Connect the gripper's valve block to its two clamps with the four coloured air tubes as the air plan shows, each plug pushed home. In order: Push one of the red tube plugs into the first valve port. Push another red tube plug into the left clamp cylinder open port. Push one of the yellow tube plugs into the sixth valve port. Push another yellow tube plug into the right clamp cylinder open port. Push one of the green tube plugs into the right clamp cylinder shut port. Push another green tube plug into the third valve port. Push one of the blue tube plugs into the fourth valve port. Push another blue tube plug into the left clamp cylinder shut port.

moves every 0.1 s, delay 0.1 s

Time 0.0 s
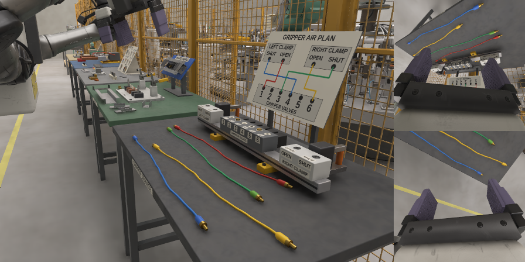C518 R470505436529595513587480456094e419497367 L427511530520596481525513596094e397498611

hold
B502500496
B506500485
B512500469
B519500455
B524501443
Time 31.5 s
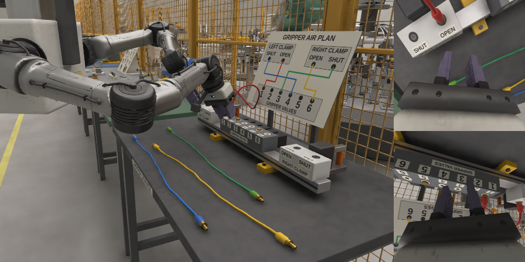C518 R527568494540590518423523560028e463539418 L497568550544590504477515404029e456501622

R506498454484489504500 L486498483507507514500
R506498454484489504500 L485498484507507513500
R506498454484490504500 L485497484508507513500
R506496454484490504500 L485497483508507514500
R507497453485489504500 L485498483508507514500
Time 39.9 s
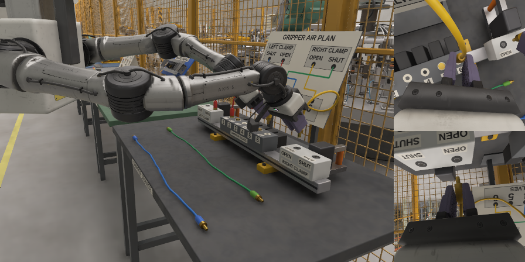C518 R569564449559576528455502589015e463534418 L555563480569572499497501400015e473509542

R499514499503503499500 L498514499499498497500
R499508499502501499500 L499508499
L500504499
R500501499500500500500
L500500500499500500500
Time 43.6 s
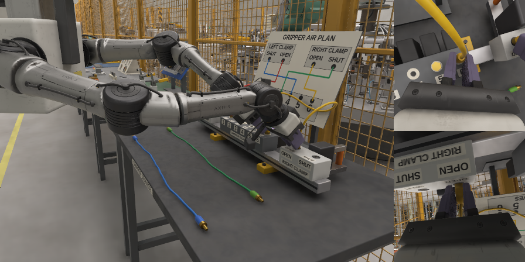C518 R569574448561574529458499591021e461541417 L555573480572570498499499400015e473516541

hold
L500501500
hold
R497499499 L496499500
R492495497499498500500 L491496500501501501500
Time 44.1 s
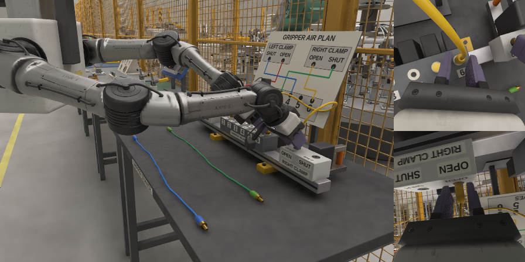C518 R569574448561574529458499591027e461541417 L555573480572570498499499400028e473515541

R485493493497497501500 L484493502502502503500
R480492490494495502500 L477492505503503505500
R479493490491493503500 L472492509505505507500
R481493490489491504500 L470493514506506509500e501477523
R485494491487490504500 L472495518507507511500e501480522
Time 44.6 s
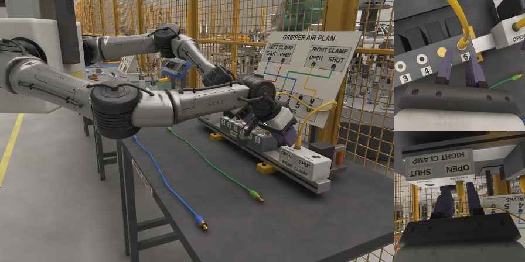C518 R560570444557578526450507587027e457539406 L544570482566575498493504400028e474505550

R489496493486489505500 L475497522508507513500e500483523
R492497494486489505500 L477498524508507513500
R493498494486489505500 L478498524508507513500
R493498494485489505500 L477499525508508513500
R493498494485489505500 L477498524508508513500
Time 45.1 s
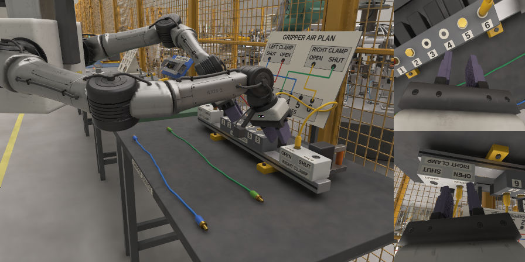C518 R555568440546588515433523571027e458534406 L531568494548588502478514404028e474499563

R493498494486489505500 L478498525508507513500
R493497494486489505500 L478498524508507513500
R493497494485490505500 L477498524508508513500e497491517
R493497494485489505500 L477498525508508513500
R493498494485489505500 L477498526508508513500
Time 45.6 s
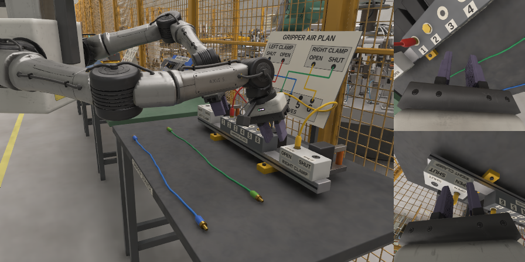C518 R552567437537593500420532551027e459530407 L520567505530595508463520409028e473496571

R493497494486489505500 L477498525508507513500
R493498494486489505500 L477498525508507512500
R494500493485489505500e501490502 L477500525508508512500
R494503493485490505500 L476503526508508513500
R493505493485490505500 L476506528509507513500
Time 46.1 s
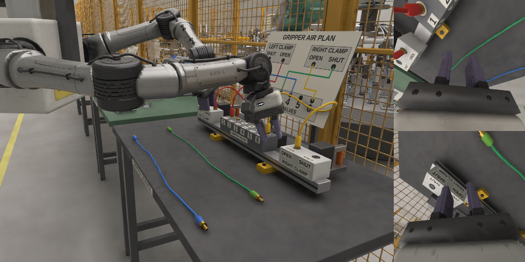C518 R548566434531593482409534525027e460526408 L508566518511598519446522419028e471493580

R492508494486489505500 L475509528509507513500
R493509493486489505500 L475510528508507513500e498502512
R493510493485489505500 L475510528508507513500e497500512
R493510493485489505500 L475510529508508512500
R493510493486489505500 L475510529508508512500
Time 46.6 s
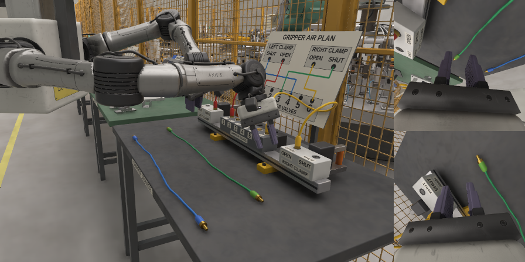C518 R544571430528588461404528494027e460525408 L493571534491593535429518432028e470494588

R493510493486489505500 L475510528508507512500
R494510493486489505500 L476510528508507512500
R494510493485489505500 L476510528508507512500
R494511494485489505500 L476511528508507512500
R493514494486490505500 L476514528508507512500e500507506
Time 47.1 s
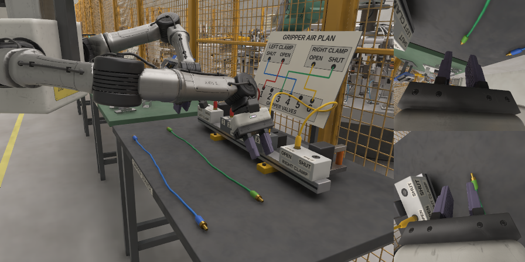C518 R541576426530578445406515469027e460526408 L480576549477584549418510444028e469498595

R494516494488491504500 L478516525507507511500
R495518495489492504500 L482517520506506510500
R497516497492493503500 L487516515504504507500
R498513498495496502500 L492513510503502505500
R499509499497498501500 L496508505
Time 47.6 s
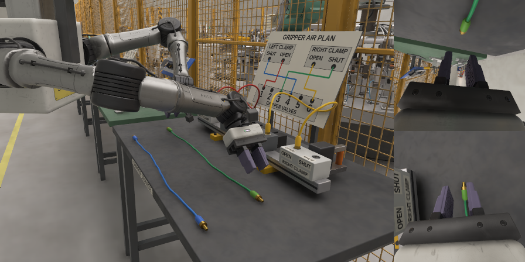C518 R539584424534569436411502455027e460528408 L471584560470574560412501453028e469502597

L499504501501501501500
hold
hold
R500500500 L500501500
R500505499500501499500 L500505500
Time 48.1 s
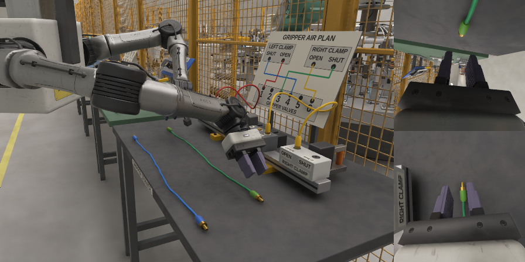C518 R538586424535568435412500453027e460529408 L470586561469572561411500454028e470504597

R500511499500502499500 L500511500500501500500
R500520499500503500500e503508508 L500520500
R500525499500504500500 L500525500499501500500e503521500
R500524499500503500500 L500524500e502526504
R499519500 L499518500500501499500e502521501
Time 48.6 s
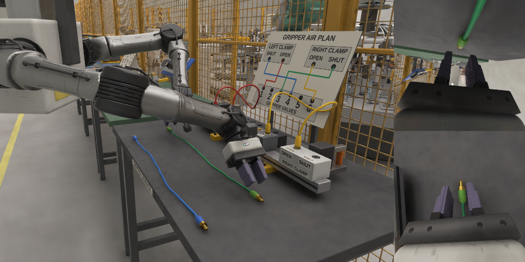C518 R538593423532567433410500457027e461533411 L470594561469573561410500456028e471510596

R500512500 L500513500
R500508500 L500508499
L500504500
R500501500 L500501500
hold
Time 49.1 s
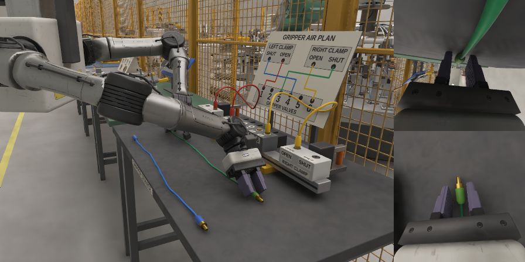C518 R538599423532567433409500458027e461536413 L470600561470573562410501456028e472516596

hold
R500500500500500500472 L500500500500500500472
hold
hold
hold
hold
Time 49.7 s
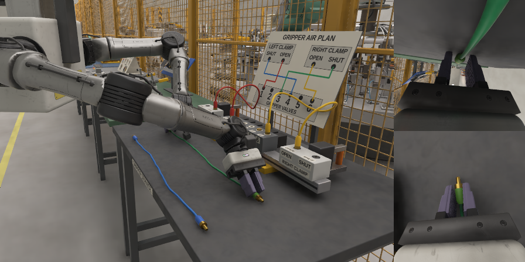C518 R538599423532567433409500458015e461536413 L470600561470573562410500456023e472516596

hold
hold
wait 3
R501494501501501500500 L503494499
R503488501502502499500 L506488497499499499500
R507479502504504497500 L511479494497498496500
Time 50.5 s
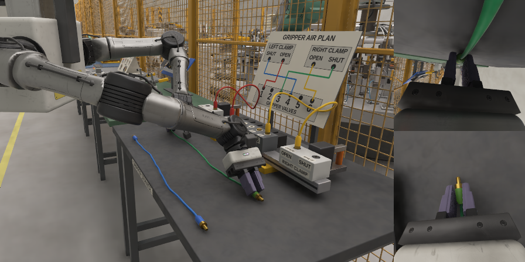C518 R538598423531568433409501458014e461536413 L470598561470573562410500456015e472516596

R510472502506506496500 L514473492496496494500
R511467503508508495500 L517468489495495493500
R510468503510510494500 L519468487495494492500
R509471502511512493500 L519471484494494490500
R509474502512512492500 L519475483493493489500e496481499
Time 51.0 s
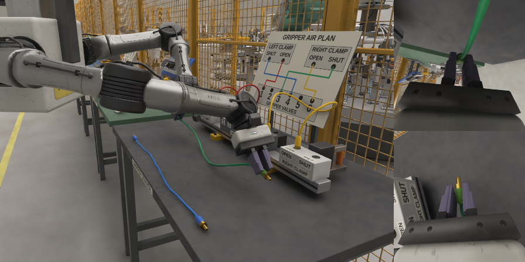C518 R543583425528574439405514473014e462530413 L479583555475581553415508449015e470506598

R509476502512512492500 L519477483493493489500
R509476502512513492500 L519476483492493488500
R509476502512513492500 L519476483492493488500
R509476503512512491500 L519476483493493489500
R509476502512512491500 L519476483493493489500
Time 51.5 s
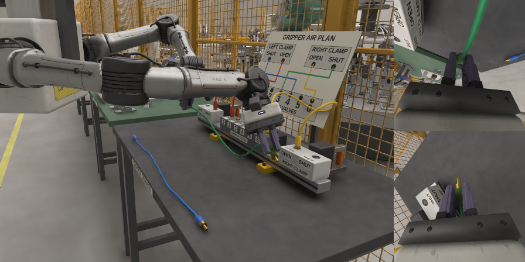C518 R548570426527582450405531500014e462526413 L489571546488591539425517437015e468498599

R509476501513513492500 L519476482492493488500
R509476502513512492500 L519476482492494488500
R509476503512512492500e502489502 L520476483493494489500
R510478503512513492500e502490505 L520478483493493489500
R511481503513513491500e502492504 L521481483493493488500
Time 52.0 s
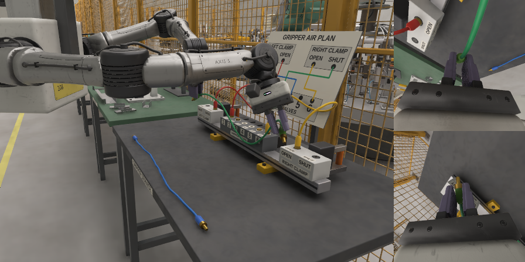C518 R553558427530588463414541529014e463521414 L499558537503596526437522425015e466492597

R512487504513512491500 L522486483492493488500e499493493
R512490503512512492500 L523490484492493489500
R513494504512512492500 L524494484493493489500
R514496504512512492500 L525496484493493488500
R514497504512512492500 L524496483493493488500
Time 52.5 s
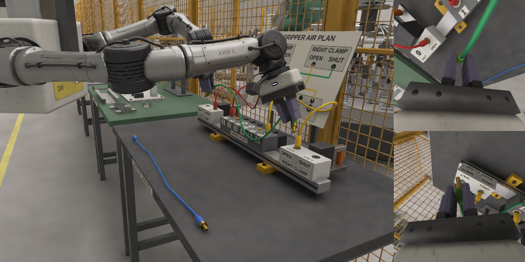C518 R560552429537590478432543560014e464519419 L513552528522596514454523414015e467490593

R514497504513513491500 L524496484492493488500
R515496504513513491500 L525496484492494488500
R515496503512513492500 L525496484492493488500e503500489
R514496503512512492500 L525496484493493488500
R514497504512512491500 L525496484493493488500
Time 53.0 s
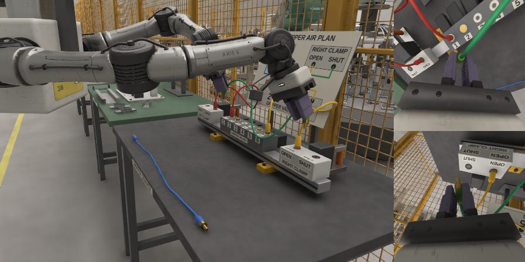C518 R568550431546588489455535582014e466520424 L526550519541591506471519406015e469490587

R513498503512512491500 L523499485493493489500
R513501503512512492500 L521501485492494489500
R512507503513512492500 L519506487492494488500
R510513503513513492500 L516512490493493488500
R507520501512513492500 L512519492493493489500e504511493
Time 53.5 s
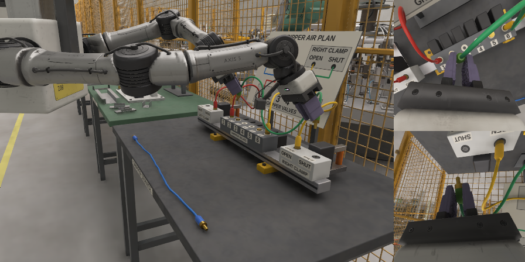C518 R574551433556583496477521595014e467521426 L536551513557582501484512402015e471494582

R505523501511512492500 L510524493493493489500e504512493
R504526501510510493500 L507525495494495490500
R503525501509508494500 L504524496495496492500
R502523500507506495500 L503522499496496494500
R501518500505504496500 L502519499497497496500
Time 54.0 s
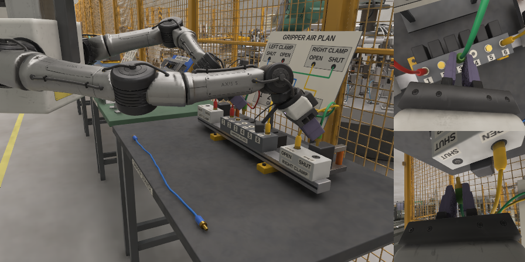C518 R576565433566575499498503600014e465533422 L540565510571570499497502400015e474503579

R501513500503503498500 L501514500498498497500
R501508500501502499500 L500509500
R500504501 L500503501500500499500
hold
L500500500
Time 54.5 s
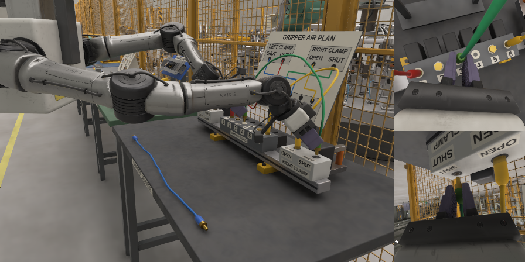C518 R576569433568574499501501600014e464536421 L540569510573568499498501400015e474506579

R500500499
hold
hold
hold
hold
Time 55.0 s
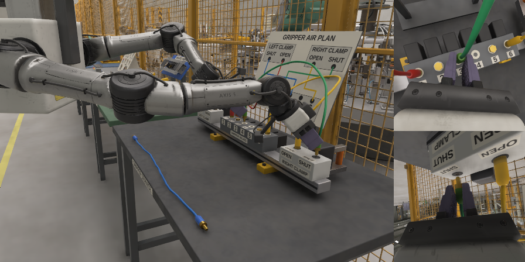C518 R576569433568574499501501600014e464536421 L540569510573568499498501400015e475506579

hold
hold
hold
hold
hold
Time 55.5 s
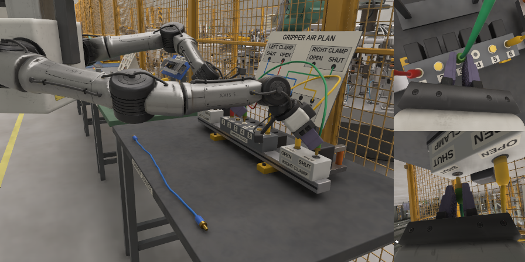C518 R576569433568574499501501600014e464536421 L540569510573568499498501400015e475506579

hold
hold
R500502500501500500500 L501502500
R500504500 L501503500499500500500
R500505500 L501505500
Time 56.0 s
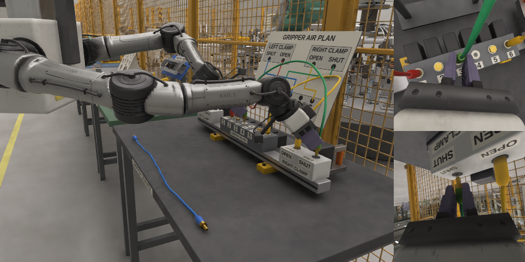C518 R576570433567574499501500600014e464536421 L541569510573568499498500400015e475507579

R500505500 L500505500
R500507500 L499507500
R499510500500500501500 L499509500500500501500e501503497
R498512500 L498511501e501503497
R497515500500500502500 L497512501501500502500
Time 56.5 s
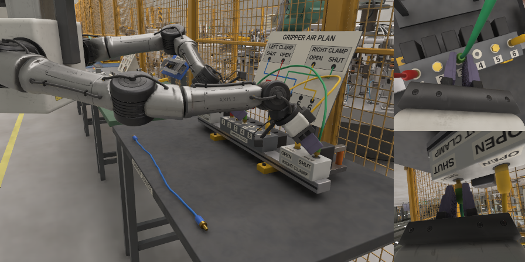C518 R576573433567574499501500600014e464538422 L541572510573568499499500400015e475508578

R496515500 L496513502
R496517499 L496514502
L496513502500499503500
R496512499
R498505500500501502500e502496505 L498504501500500501500
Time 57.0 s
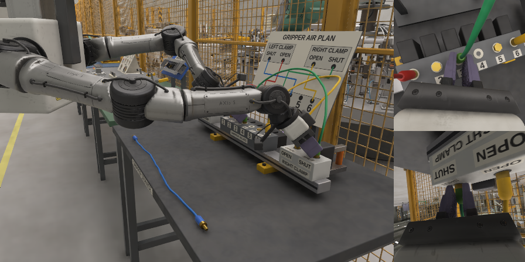C518 R576574433568573500501499600014e463539421 L541574510573568499499500400015e475509578

R500499500500500500500e502493503 L500498500500500500500
R500497500 L501497500500500500500
hold
hold
R501499500
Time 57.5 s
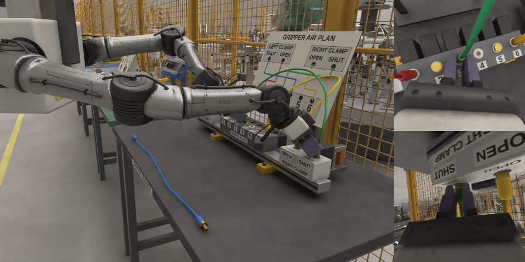C518 R576574433568573500501499600014e464537422 L541574510573569499499500400015e475509578

hold
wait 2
R501500500500500499514 L501497499500500499514
hold
R501500500500500500500
hold
